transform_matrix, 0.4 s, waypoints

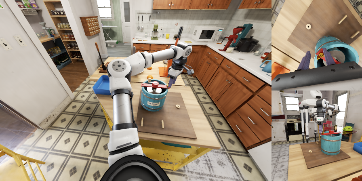R 752 -255 221, 1 0 -100, -72 69 -1, 42. Base. Camera 254 -1 597, 75 -1 -66, -1 -100 0
matrix: -0.691 -0.722 0.015 0.752 -0.722 0.691 -0.001 -0.255 -0.009 -0.011 -1.000 0.221; gripper: 0.042
base: 0.000 0.000 0.000

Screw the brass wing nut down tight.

matrix: -0.612 -0.791 0.006 0.763 -0.791 0.612 0.000 -0.236 -0.004 -0.005 -1.000 0.221
